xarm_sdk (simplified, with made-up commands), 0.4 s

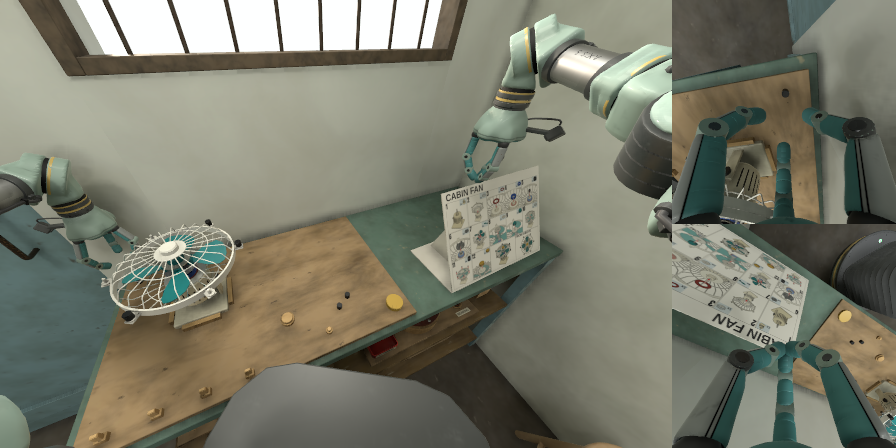R 640 -263 335, 0 -1 -100, -50 86 0, 0, tips 0 -6 147, 7 5 147, -6 6 147. L 438 650 137, -1 0 -100, 64 77 0, 48, tips 0 32 147, 27 -16 147, -27 -16 146. Base. Camera 111 14 592, 76 10 -64, 13 -99 0
right.set_servo_cartesian([640.0, -262.5, 335.1, -179.7, -0.1, -149.8])
right.set_gripper_position(0)
right.move_thumb(0.0, -5.9, 146.7)
right.move_index(6.8, 5.2, 147.0)
right.move_middle(-6.3, 5.7, 146.8)
left.set_servo_cartesian([437.7, 649.5, 137.2, -179.8, -0.5, 140.5])
left.set_gripper_position(286)
left.move_thumb(0.0, 32.1, 146.5)
left.move_index(27.4, -16.0, 146.8)
left.move_middle(-27.5, -16.3, 146.3)
base.move(0.0, 0.0, 0.0)

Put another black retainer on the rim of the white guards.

right.move_thumb(0.0, -2.3, 144.3)
right.move_index(1.2, 2.3, 144.7)
right.move_middle(-1.8, 2.7, 144.7)
left.set_servo_cartesian([436.8, 654.4, 60.4, -180.3, -0.3, 140.6])
left.set_gripper_position(287)
left.move_thumb(0.0, 32.3, 146.5)
left.move_index(27.3, -16.1, 146.8)
left.move_middle(-27.6, -16.4, 146.2)
